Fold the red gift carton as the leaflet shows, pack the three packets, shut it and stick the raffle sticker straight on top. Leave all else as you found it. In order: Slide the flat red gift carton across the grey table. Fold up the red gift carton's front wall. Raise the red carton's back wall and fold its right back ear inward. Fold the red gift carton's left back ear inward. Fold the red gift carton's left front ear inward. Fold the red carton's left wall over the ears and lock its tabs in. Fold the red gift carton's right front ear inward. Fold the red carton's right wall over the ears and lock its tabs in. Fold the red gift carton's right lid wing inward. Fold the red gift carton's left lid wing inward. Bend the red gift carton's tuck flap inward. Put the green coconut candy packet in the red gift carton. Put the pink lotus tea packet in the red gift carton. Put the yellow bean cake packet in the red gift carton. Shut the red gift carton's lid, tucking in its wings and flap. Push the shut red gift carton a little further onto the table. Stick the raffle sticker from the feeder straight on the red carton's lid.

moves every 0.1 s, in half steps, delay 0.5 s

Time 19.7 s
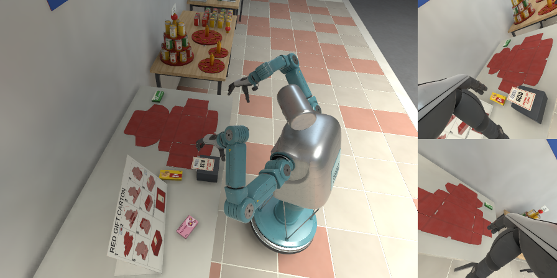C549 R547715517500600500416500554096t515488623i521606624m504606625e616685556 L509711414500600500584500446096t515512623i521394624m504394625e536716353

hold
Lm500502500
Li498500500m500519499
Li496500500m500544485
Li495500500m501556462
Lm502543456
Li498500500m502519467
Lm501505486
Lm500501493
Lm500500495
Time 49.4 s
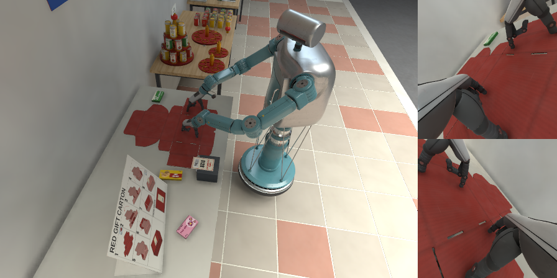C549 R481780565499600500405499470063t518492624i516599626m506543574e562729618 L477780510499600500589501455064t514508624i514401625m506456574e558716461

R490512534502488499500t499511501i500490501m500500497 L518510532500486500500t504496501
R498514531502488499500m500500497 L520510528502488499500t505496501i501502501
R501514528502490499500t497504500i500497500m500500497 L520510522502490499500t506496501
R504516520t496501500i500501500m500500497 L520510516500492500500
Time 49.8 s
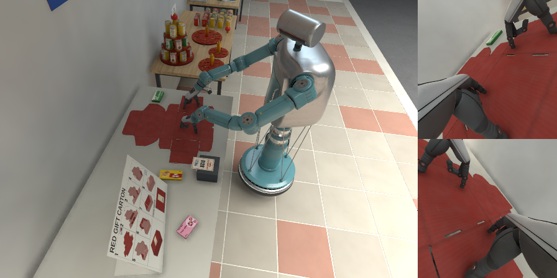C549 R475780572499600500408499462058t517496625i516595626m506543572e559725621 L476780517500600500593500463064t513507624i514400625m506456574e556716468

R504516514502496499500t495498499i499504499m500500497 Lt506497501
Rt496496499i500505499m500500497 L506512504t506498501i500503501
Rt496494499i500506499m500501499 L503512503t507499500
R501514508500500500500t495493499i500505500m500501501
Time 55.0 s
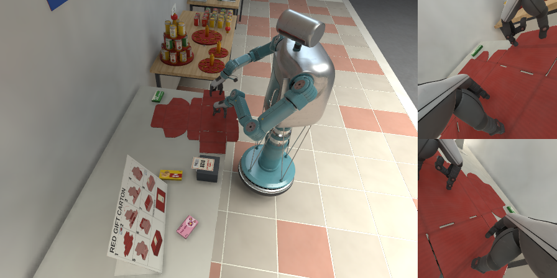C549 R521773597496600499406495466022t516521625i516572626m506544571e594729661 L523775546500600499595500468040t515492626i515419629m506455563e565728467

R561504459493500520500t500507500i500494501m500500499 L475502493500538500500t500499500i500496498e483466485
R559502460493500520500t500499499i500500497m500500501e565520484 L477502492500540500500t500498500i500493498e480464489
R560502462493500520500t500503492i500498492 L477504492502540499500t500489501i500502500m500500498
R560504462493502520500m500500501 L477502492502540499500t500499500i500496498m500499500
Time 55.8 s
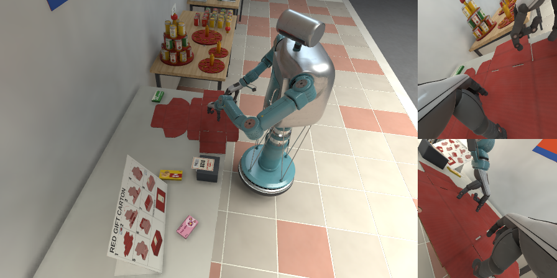C549 R546773579466593488412464469037t516511617i516582616m506543575e620739656 L513776543500600500560500420050t515497625i515409628m506456573e559716459

R517500489t500507499i501494498m500500497 L493520499500512500500i500495498
Rt500502499i500499500m500500499 L498528501t500493501i500497500m500500499
Rt500502499i500499499 L500528500t500500501i500493498m499500500
Rt500499499m500500501 L502522499t500501500i500496498m499500500
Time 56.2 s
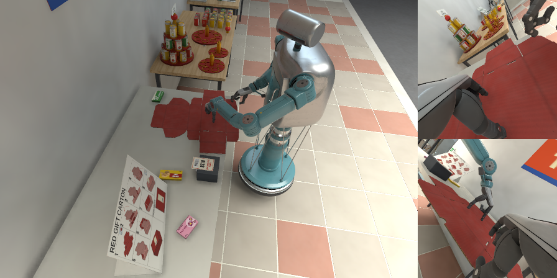C549 R556774571454587485417451472030t516515608i516578608m506544575e636741649 L508777542500600500539500408053t515500624i515408627m506456574e556712461

Rt500499499m500500501 L501522497i500498499
Li500503500m501500500
L504522494t500493501i500505501
Lt500484501i500514502m501500497
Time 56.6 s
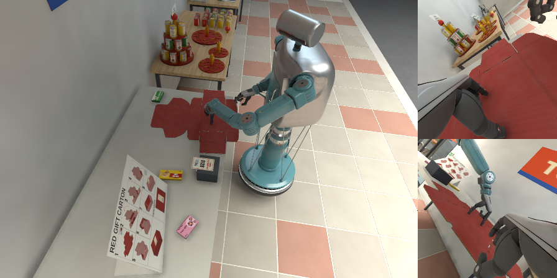C549 R558773570453587484418450472026t516519607i516576608m506543573e639741648 L508780542500600500535500406053t515499625i515406627m506456574e556714464

Lt500477500i500521501
Lt501479500i501520501m500500497
Li501517501m500500497
R496502500 Lt501491500i501510500m500500497
Lt500497501i500505500m500500497
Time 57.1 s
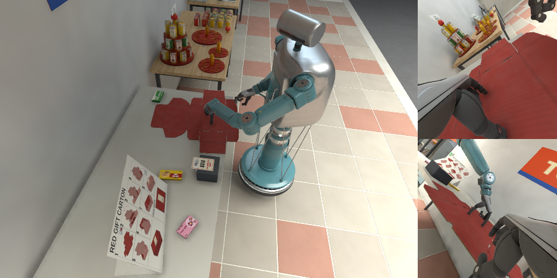C549 R558773571453587484418450472027t516518606i516576608m506543574e639741648 L507780542500600500535500406056t515501624i516404626m506456574e556714464

Lt500502500i500501499m500500497
Lt500504500i500499499m500500497
Lt500505500i500498500
Lt500506500i500497500m500499500
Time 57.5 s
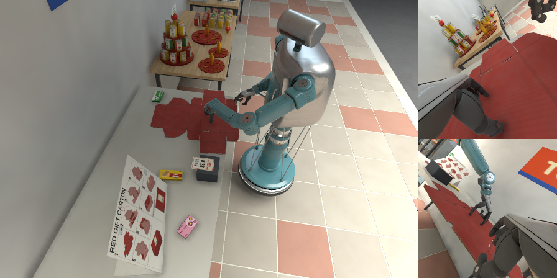C549 R558774571453587484418450472027t516518606i516576608m506543574e639741648 L507780542499600501535501406040t515490625i515413627m507456569e556714464

R497504497499500503500e496500502 Lt500507500i500496500m500500502
R492524482495494513500 L506528493t500508500i500495500m500500503
R487546469490488524500 L506532493m500501504
R482556468490486524500 L506534493
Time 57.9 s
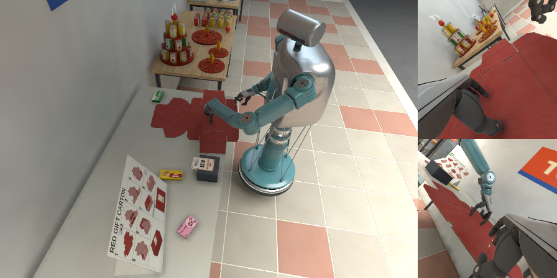C549 R557774571453587484418450472027t516518606i516576608m506543574e639741648 L507780542500600500535500406041t515490625i515413626m507456566e556714464

R477550477494490516500 L507536491t500507500i500497499m500500503
R465526489499496503500
R455498497502500495500 Lt500507500m500500502
R461474499508500482500 Li500497500
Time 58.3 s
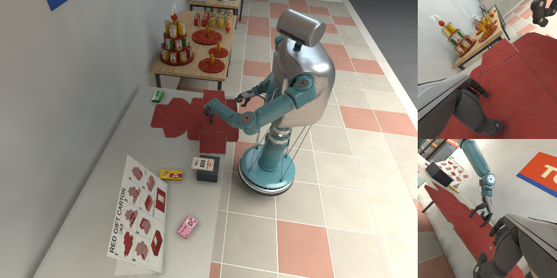C549 R556778567446581479424442471027t516518606i516576608m506543574e640742645 L507780543500600500535500406043t515492625i515411626m507456569e556714465

R471462499512500471500
R477460497515500463500
R472464496517500463500
R467466499517502463500 Lm500500501
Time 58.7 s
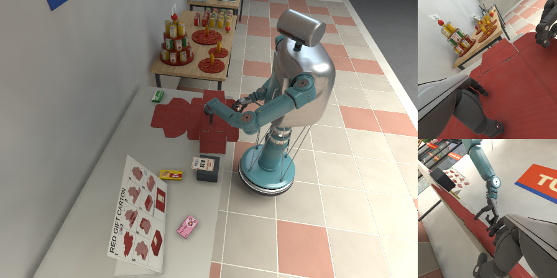C549 R549783564444579476427439469027t516517606i516576608m506543574e638746640 L507780543500600500535500406044t515492625i515410625m507457572e556714465

R461468499515508463500t499502499
R452468500511514469500
R445468503508518477500t499503499e427508455
R433474506504524488500t499503499e436506455
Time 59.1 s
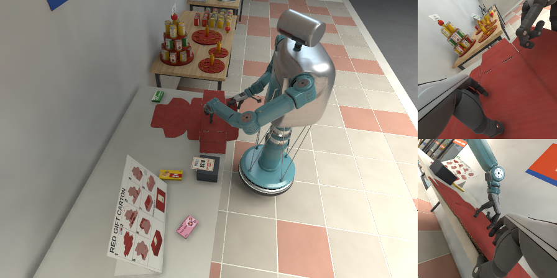C549 R545776564465592485415462464029t517516607i516576608m506543574e620746644 L507780543500600500535500406044t515492625i515410626m507457572e556714465

R421482507502528495500 L506536489
R416500507501528497500
R416514507500528500500t499502499
R431526507501524502500
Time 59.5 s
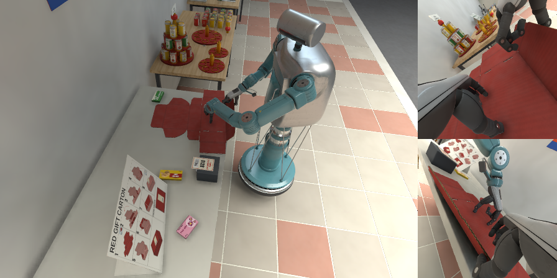C549 R537770565482598495406481470028t517517607i516576608m506543574e605748637 L507780543500600500535500406044t515492625i515410626m507457573e556714465

R447532507501518502500t498502498
R459534506500512500500
R466532506
R480520504500490500500
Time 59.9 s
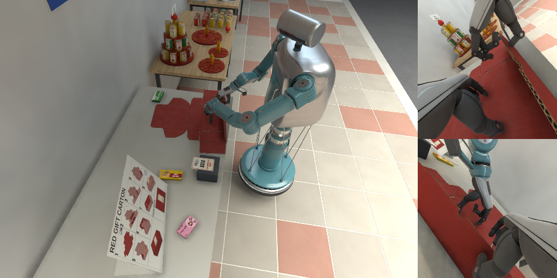C549 R521771566483599498402483488027t516518607i516576608m506543574e595749628 L507780543500600500535500406044t515492625i515410626m507457573e556714465

R493504503501474502500t499500500
R497490503501464502500
R501482502501460502500e484474554
R503476501500460500500t499500500e479470554
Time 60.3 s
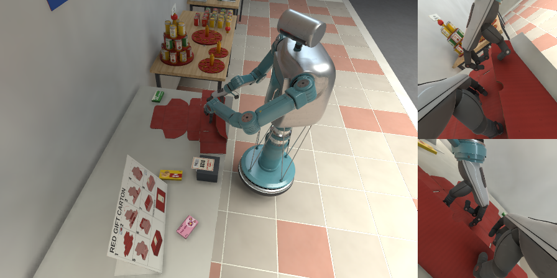C549 R516774567483599499402483495026t516519606i516576608m506543574e593749623 L507780543499600499535500406046t512493625i514407626m507457573e556714465

R503472501498460501500e478468550
R486460512498462501500
R464452528500466500500t499499500
R440466549499470498500t500499500
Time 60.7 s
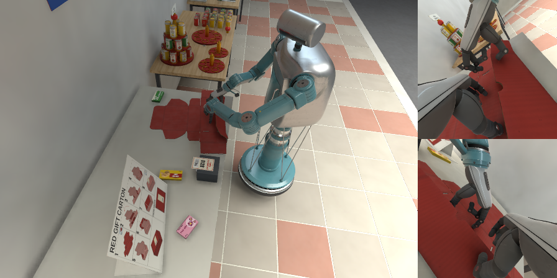C549 R516771566484599495406483469026t516519606i516576608m506543574e590746632 L507780543499600500535500406047t513494625i515408626m507457573e556714465

R424488562499474498500
R414510568500478500500
R412522569500480500500t501500500
R411528572500480500500
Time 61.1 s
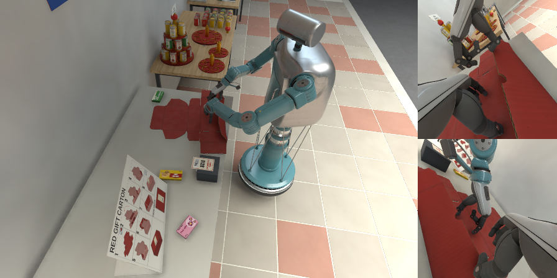C549 R514764569485598492416483449026t515518606i516576608m506543574e584738642 L507780543499600500535500406047t513494625i515408626m507457573e556714465

R414528568498480501500
R425538559498484501500
R441552546500488500500
R466560527502492499500
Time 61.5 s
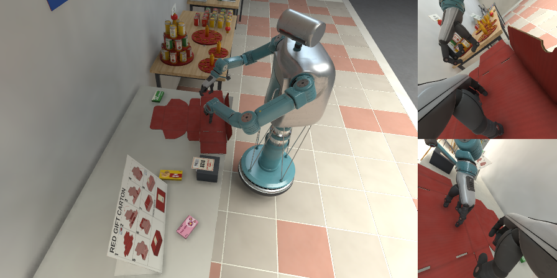C549 R495765584487599489427483434027t516518606i516576608m506543574e576728648 L507780543499600500535500406047t513494625i515408626m507457573e556714465

R488560512
R497540503
R500518500
hold
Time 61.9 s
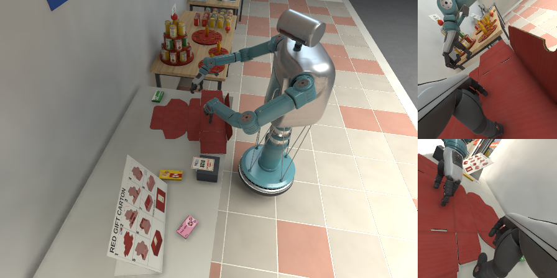C549 R481773596488598487434482427027t516518606i516576608m506543574e568724644 L507780543499600500535500406047t513494625i515408626m507457573e556714465

hold
hold
hold
hold
